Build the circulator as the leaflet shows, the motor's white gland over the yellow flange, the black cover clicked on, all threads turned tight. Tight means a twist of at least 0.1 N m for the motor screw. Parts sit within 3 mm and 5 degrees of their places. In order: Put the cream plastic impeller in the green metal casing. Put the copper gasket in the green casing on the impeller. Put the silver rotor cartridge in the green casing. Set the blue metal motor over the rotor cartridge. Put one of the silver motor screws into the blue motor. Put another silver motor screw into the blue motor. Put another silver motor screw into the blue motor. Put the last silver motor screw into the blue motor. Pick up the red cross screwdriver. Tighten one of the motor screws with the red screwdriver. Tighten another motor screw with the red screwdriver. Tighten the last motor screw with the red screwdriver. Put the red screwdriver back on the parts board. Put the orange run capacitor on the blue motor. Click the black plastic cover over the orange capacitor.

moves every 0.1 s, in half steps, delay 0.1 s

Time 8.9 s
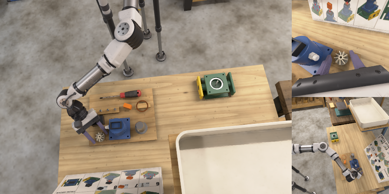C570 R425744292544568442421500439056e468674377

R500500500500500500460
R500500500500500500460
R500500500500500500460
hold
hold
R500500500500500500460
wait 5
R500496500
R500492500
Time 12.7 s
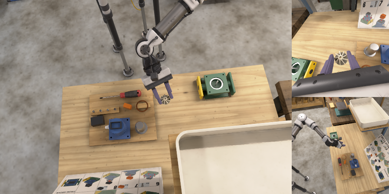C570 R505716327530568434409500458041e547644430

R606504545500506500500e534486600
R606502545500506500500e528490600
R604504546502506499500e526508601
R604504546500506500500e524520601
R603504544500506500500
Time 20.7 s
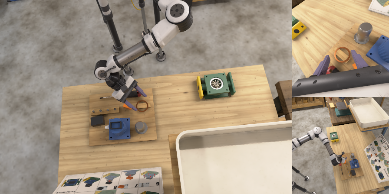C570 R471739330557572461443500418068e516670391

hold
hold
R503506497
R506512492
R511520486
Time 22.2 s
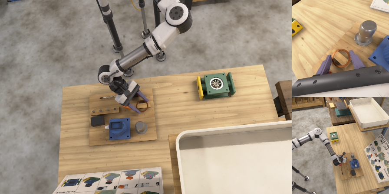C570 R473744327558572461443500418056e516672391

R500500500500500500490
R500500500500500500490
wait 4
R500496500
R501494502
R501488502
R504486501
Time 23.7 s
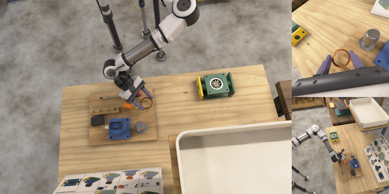C570 R483736330554572456437500422056e526666398

R597468523500522500500
R601468524502522499500
R602468526502522499500
R602470526500524500500e566454614
R602470526500524500500e557456619
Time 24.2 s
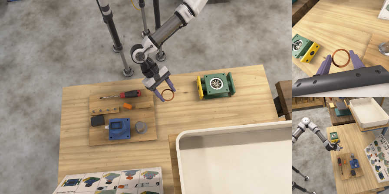C570 R508728336545572447423500436056e546655424

R604472525500524500500e547460622
R602474526500522500500e535466617
R602482526500522500500e528470615
R602490526500524500500e519480605
R604502525500524500500e512484595
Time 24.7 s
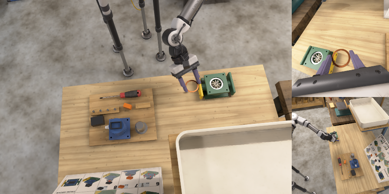C570 R534723342533572439412501453056e554646452

R602514526500522500500e505486580
R593518524500520500500e501488560
R579516520500518500500e499484544
R557512514500512500500
R536508510500508500500
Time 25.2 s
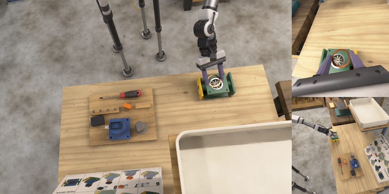C570 R556726347522572434405500469056e555643466

R518504505
hold
hold
hold
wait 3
R500504500
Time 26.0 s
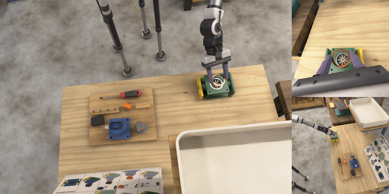C570 R558727348521572434405500470056e554643467

R500510500
R500512500
R500512500
R500512500
R500514500
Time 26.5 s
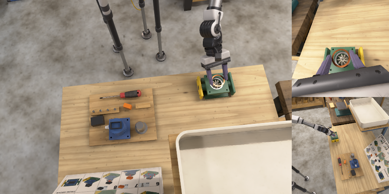C570 R558730348521572434405500470056e555646467

R500512500
R500512500
R500512500
R500514500
R500512500
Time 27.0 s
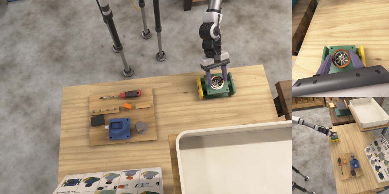C570 R558733348521572434405500470056e556649467

R500512500e501506498
R500510500
R500506500
hold
R500500500
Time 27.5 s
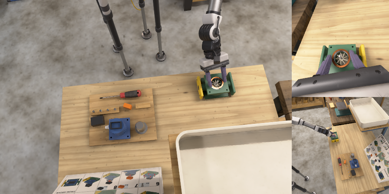C570 R558734348521572433405500470056e556650467

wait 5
R500500500500500500510
R500500500500500500508
hold
hold
hold
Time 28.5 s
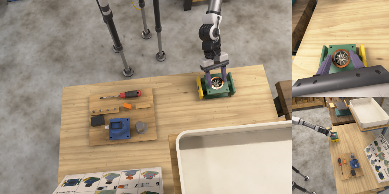C570 R558734348521572434405500470063e556650466

hold
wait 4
R499496502
R497490505
R497482509
R493474511500500500494
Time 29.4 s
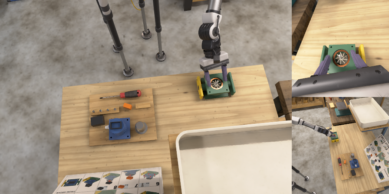C570 R557733348521572434405500470064e556649468

R479470506498500501500
R463470496
R439472479496500499500e504500484
R423476465495500497500e506512465
R405480456493500498500e505524448
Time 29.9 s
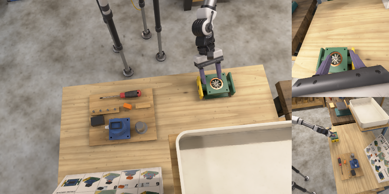C570 R546725346521570432405500470058e556647466

R400488451493498498500e501530435
R396488446493498498500
R394492446493498498500
R394494446493500498500e487534408
R395500448493500498500e479530402
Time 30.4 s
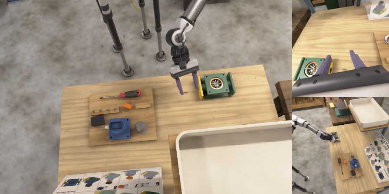C570 R520723333523565428405500469058e555656446

R394500446493498498500e471528398
R393504449493498498500e462532396
R394504446493500498500e455532399
R396508448493500498500e447534401
R396512448493498498500e439534401
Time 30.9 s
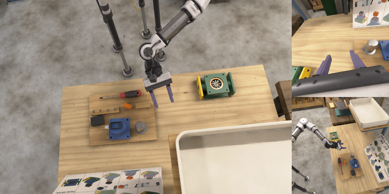C570 R493724320525561425405500468058e545663420

R399516449493498498500e434532407
R407518455493500498500e435528417
R421516461495500497500
R444512473496500499500
R463504482
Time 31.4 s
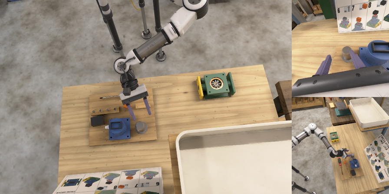C570 R471728309527557422406500467058e530670401

R483502491
R493500496
hold
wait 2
R501506496
R503516489
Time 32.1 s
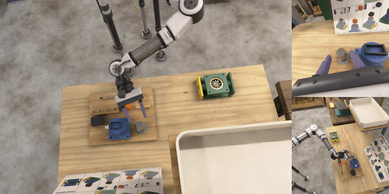C570 R469728308527556422405500467058e528671400

R508528477499498498500
R510534470
R509534468
R506532473
R507520481e489506493
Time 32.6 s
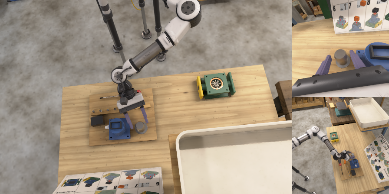C570 R471735302528556422406500466058e525676398

R503512491
hold
R500504500
hold
R500500500500500500460
R498500501500500500460
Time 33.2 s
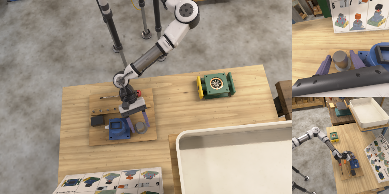C570 R471737300528556422406500466058e524676397

R500500500500500500460
R500500500
R500500500500500500460
R500500500500500500490
R500500500500500500490
R500500500500500500490
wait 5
R500498500
R501494502
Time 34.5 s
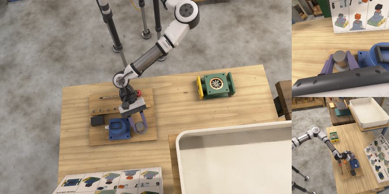C570 R471737300528556422406500467039e524676397

R501488502
R503480503
R513476509
R529472519
R549468531500502500500
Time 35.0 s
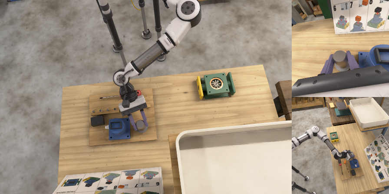C570 R474733302528556422406500467039e527674400

R565466543e559468555
R581466553e567462570
R588466557e566462580
R591470560500502500500e565468591
R592472562e561466599
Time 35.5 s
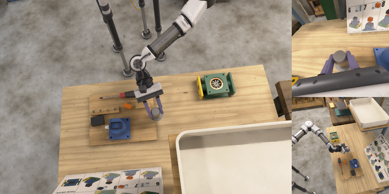C570 R494725314527556421405500468039e544665418

R594476563e553462601
R594482563e546468603
R594484562500502500500e539470607
R594484562e531470610
R596484563e523470610
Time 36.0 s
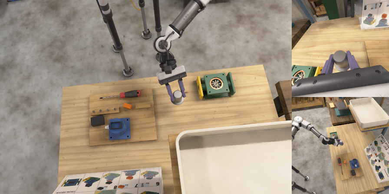C570 R518720330525556421405500469039e555657445

R594488563e516472608
R596494563500502500500e510474608
R594498563e501476600
R584502558e498488590
R571502549e497508580
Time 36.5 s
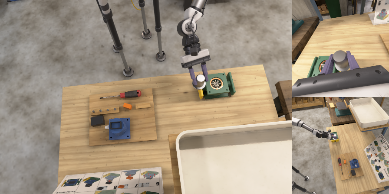C570 R541719346524556421404500471039e557651471

R552500534e498514557
R536500523e499516538
R518498511e499512519
Re499508511
hold
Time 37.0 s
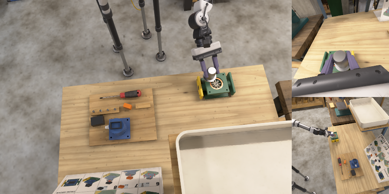C570 R550719351524556421404500470039e557654481

hold
hold
hold
R505500496
R514500492
R525500486499502498500
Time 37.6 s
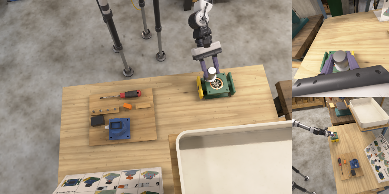C570 R550719351525556421405500470039e557654480

R532498482
R532500482500500500500
R527502486
R518504490
R509504495
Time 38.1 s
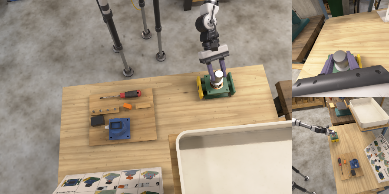C570 R557719347524556421404500471039e557654477

hold
hold
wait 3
R498502501
R498508501
R500512500
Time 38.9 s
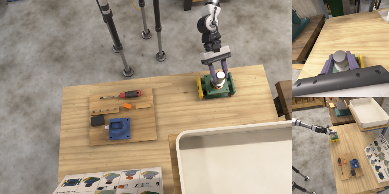C570 R558720346524556421404500471039e557655477

R500512500
R498510501e501506496
R498510501
R500510500
R501512502
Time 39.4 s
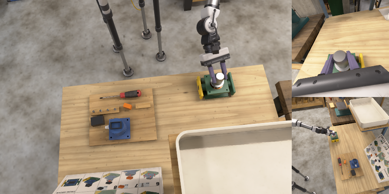C570 R558724346525555420404500471039e557658476

R501512502e501520504
R501512502e501524504
R500512500e501522504
R500510500e501518502
R500510500e501518502
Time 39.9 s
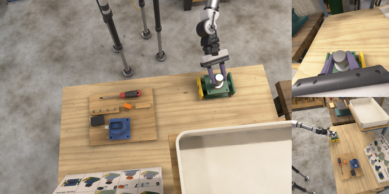C570 R558727346524556420404500471039e558663477

R500510500e501516502
R500498500e500496500
hold
hold
hold
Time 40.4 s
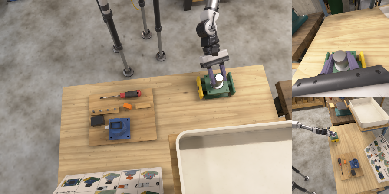C570 R558727346524556421404500471039e558663477

hold
hold
R501500502
R501502502
hold
R500504500
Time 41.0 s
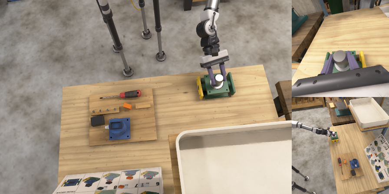C570 R558728346524556420404500471039e558664477

R500504500
R498504501
R498504501
R498504501
R500506500
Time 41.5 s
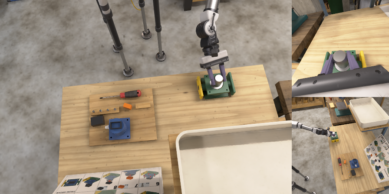C570 R558728346524555420404500471039e558665477

hold
hold
R500504500
hold
hold
R499504498
R498504499
R498504501
R499504502
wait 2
R501504504
hold
R502504501
hold
R504504499
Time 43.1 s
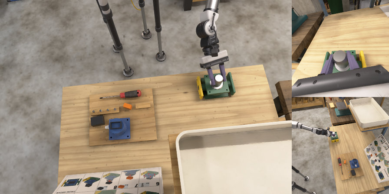C570 R558728346524555420404500471039e558665478

hold
R501504498
R499504496
R497504497
R495504497
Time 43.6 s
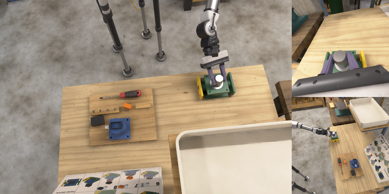C570 R558728346524555420404500471039e558665477

R493504498
R494504500
R492504502
hold
R490504503
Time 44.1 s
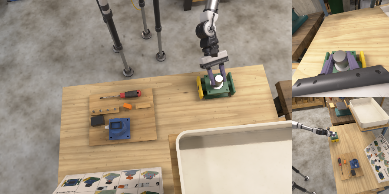C570 R558728346525555420405501470039e558666477

R491504505
R490504507
R492504507501500504500
R495504504
R496504501502498501500
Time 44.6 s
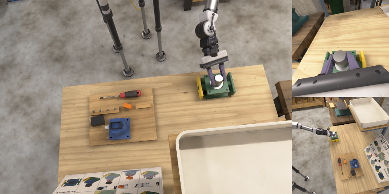C570 R558728346526555420405500470039e558667478

R500502500502498501500
R501504498501498502500
R503502497
R503504497500498500500
hold
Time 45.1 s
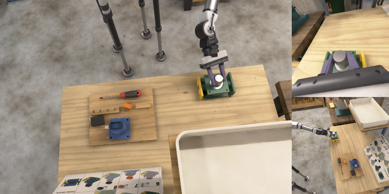C570 R558728346527555421405500468039e558667477

hold
R502502501
hold
R502504501
R504504501
R506504500
hold
R509504502
R510504499
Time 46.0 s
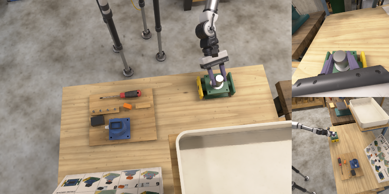C570 R559728346526555421405500468039e558667477

R512504498
R513504496
R500500500500500500500
hold
hold
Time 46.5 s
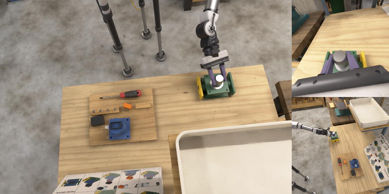C570 R559728346526555421405499468039e558667478

hold
hold
R502502499500500500514
hold
hold
hold
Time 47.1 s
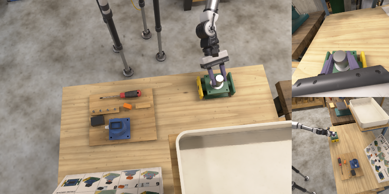C570 R559728346526556421405499468047e558667478

hold
hold
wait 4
R499496504
R499490511
R495480518
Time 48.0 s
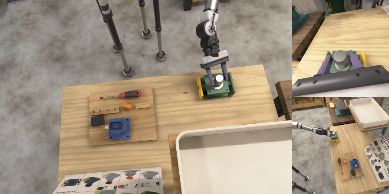C570 R559728347526556421405499468053e558666479

R490470524500498500533
R478460523502498499500e496464520
R465456517502498499500e496458507
R446458502504494501500e500462485
R431464485505492503500e502474460
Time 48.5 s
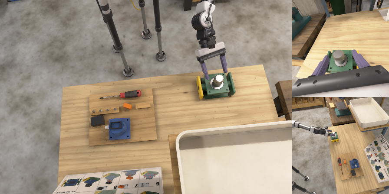C570 R552718351528557422406500466086e557658481

R414474470506490505500e506488431
R404482460507490502500e506494410
R397492456507490502500e500498389
R395500456507490504500e491504380
R397502456507488504500e486506377
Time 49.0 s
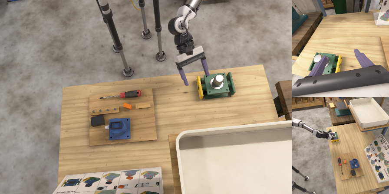C570 R528714342533562429409499458086e557657458

R397504456507488504500e476508373
R394504455507490502500e465506371
R392504455507490504500e456510373
R395502456507488504500e443508375
R395504456507488504500e440508384
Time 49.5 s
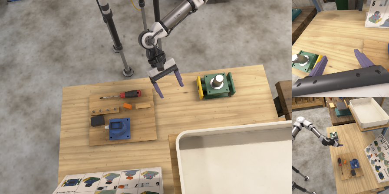C570 R501715331537568437414500449086e548659426

R395502456507490504500
R395502456506490505500
R395504456506490505500
R395504456506488505500
R395502456506488505500
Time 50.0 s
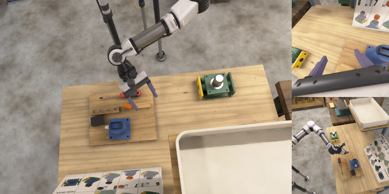C570 R474716320541573445419500441086e528662400

R395504456506490505500
R397512458506490507500
R400518459506490507500
R410524465506490505500
R424526471503492503500
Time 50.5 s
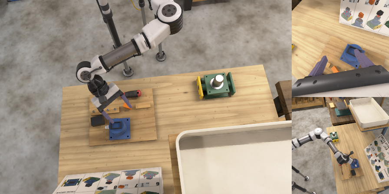C570 R449720310542578453426500433086e502667384

R447524478503494503500
R469516486
R486508494
hold
hold
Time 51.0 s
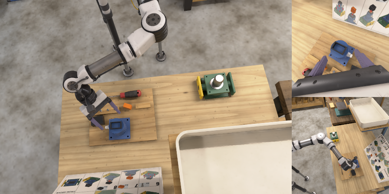C570 R441723307543579456427500431086e493669381

R500500500
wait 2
R505508494
R512516490
R520528483
R525536478
